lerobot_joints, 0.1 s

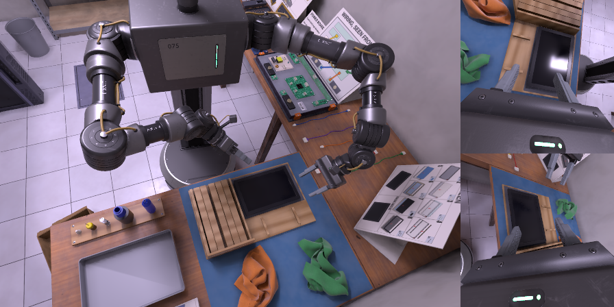R joints 90 7 -107 124 -32 -53 -111, 434 125 199, 46 69 -56, 72 8 69, 70. L joints 100 55 -120 84 -40 39 -132, 572 341 164, 7 -64 -76, -99 -11 -1, 70. Torso joints 754. Base. Camera 798 -79 977, -44 18 -88, 23 97 8
{"right_j1.pos": 90.5, "right_j2.pos": 6.5, "right_j3.pos": -107.1, "right_j4.pos": 123.8, "right_j5.pos": -32.0, "right_j6.pos": -52.7, "right_j7.pos": -111.2, "right_grip.pos": 63, "left_j1.pos": 100.3, "left_j2.pos": 54.7, "left_j3.pos": -120.1, "left_j4.pos": 84.0, "left_j5.pos": -39.9, "left_j6.pos": 39.0, "left_j7.pos": -132.4, "left_grip.pos": 64, "t1.pos": 753.6, "forward.pos": 0.0, "left.pos": 0.0, "turn_left.pos": 0.0}

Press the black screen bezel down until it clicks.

{"right_j1.pos": 91.3, "right_j2.pos": 7.0, "right_j3.pos": -106.8, "right_j4.pos": 124.7, "right_j5.pos": -32.9, "right_j6.pos": -52.4, "right_j7.pos": -110.0, "right_grip.pos": 63, "left_j1.pos": 101.1, "left_j2.pos": 54.9, "left_j3.pos": -120.5, "left_j4.pos": 83.5, "left_j5.pos": -40.6, "left_j6.pos": 39.8, "left_j7.pos": -133.0, "left_grip.pos": 64, "t1.pos": 753.5, "forward.pos": 0.0, "left.pos": 0.0, "turn_left.pos": 0.0}
